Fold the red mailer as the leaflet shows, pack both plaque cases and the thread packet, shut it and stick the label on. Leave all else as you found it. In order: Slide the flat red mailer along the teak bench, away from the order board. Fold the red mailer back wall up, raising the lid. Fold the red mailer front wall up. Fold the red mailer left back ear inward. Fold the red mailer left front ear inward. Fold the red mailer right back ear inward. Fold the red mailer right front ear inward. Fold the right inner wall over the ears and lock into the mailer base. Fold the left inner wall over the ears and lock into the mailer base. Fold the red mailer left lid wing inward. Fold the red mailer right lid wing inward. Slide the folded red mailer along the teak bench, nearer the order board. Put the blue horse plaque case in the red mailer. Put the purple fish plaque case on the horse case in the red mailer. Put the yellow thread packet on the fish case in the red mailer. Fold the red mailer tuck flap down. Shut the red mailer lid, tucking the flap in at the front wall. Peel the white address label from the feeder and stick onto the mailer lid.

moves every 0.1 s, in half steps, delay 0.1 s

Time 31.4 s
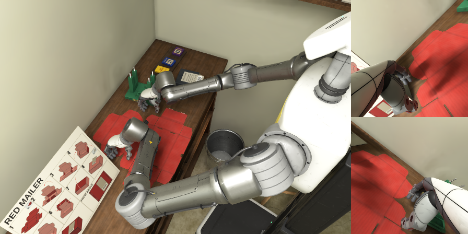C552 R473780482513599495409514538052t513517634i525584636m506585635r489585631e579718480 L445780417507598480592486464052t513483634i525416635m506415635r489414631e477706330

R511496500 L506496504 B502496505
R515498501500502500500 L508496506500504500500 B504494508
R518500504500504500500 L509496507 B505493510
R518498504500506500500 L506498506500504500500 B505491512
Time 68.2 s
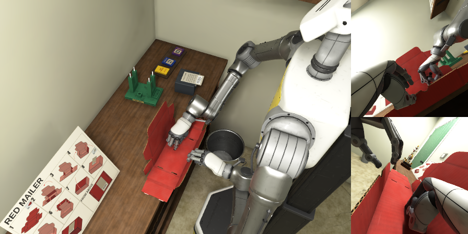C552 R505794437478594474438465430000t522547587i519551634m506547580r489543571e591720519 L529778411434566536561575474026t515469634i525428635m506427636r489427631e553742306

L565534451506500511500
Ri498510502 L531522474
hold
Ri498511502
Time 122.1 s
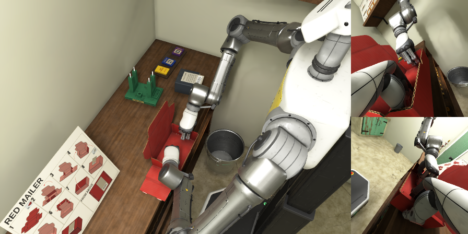C552 R519792452494600504459501409006t516533635i524556633m507556632r489546556e576694531 L504794422500594534499534406000t523452587i518445635m506453580r489457571e510720304

Rt502518495
Rt502518495
Rt502519495
Rt502519495 Li498490502
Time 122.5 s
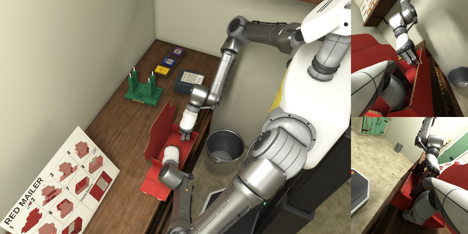C552 R519792452493600504459501409008t516533635i524557633m507556632r489546556e576695531 L504794422500594534499534406000t523452587i518445635m506453580r489457571e510720304

Rt502518495
Rt502519495
Rt502519495
Rt502519495
Rt502519495
Rt502519495
Rt502519495 Li498491502
R504524501t502517495i500501501m500502501 L501508504
R504510501t500506498i501510503m500511503r500499505 L503466501
R504498501t498491499i502521502m500523503r500498513 L504420501
R504490499t497483500i501519501r500497512 L507394491498498501500i500503499
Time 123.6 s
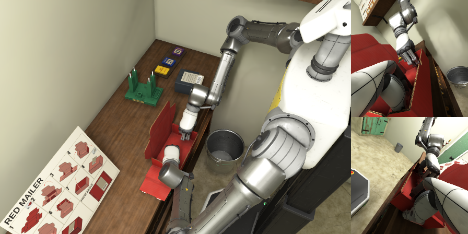C552 R519792452494600504459501409009t516534634i524560634m507559633r489546557e576694531 L504792423500594533499533406000t523452587i517440637m506453580r489457571e508718303

R506476498t497481500i500518500m500518501r500498510 L511404471499490498500i501508498e488446455
R506456498t498490500i500510500r500500506 L507436436502476495500i501507498e543474425
R502434495497502499500t500497500r500500504 L503466406504464494500e597498402
R499420490497506499500 L502484391506458494500i500501500e628508399
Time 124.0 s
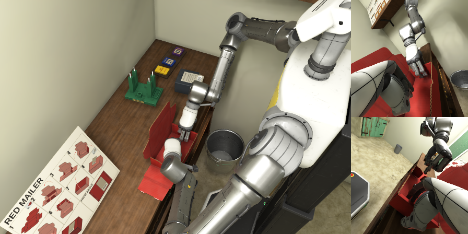C552 R519786452495600503458500409051t513516634i525583635m507583635r489543569e576690533 L504773416499594533508533406000t523452587i518447635m506453580r489457571e508708292

R489426474497518497500r500500501 L501492389504456494500
R469458447496538495500 L501496389504454494500i500501500
R458500436496546495500 L500496392504454494500
R467542448497538497500 L499498390504454494500
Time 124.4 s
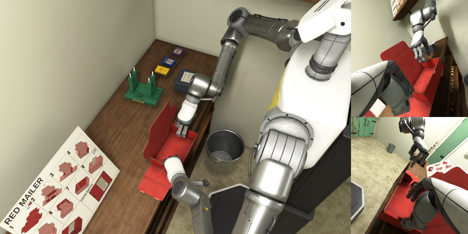C552 R517772448497600501449500414052t513516634i526585635m507585636r489543572e577690534 L504769395494594535535535413000t523452587i519449634m506453580r489457571e537709272

R480572469497524499500 L499516403502460495500
R493584487e514564461 L501556432501472497500
R501578497e513546472 L502572465500484500500
R503558501e512534479 L502546489
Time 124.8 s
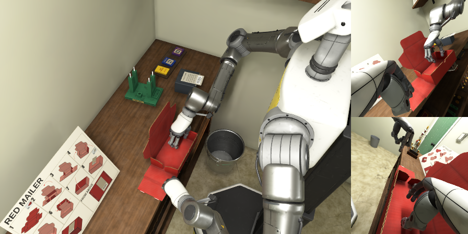C552 R511782438501600499430500428052t513517634i526585635m507585636r489543572e578708524 L503771374489593535561534428000t523452587i519448634m506453580r489457571e565709265

R503540501e509524484 L501514497
R503530501e509518488
R504522501e506514492 L504500499500498500500
R505522502t500502500e506512494
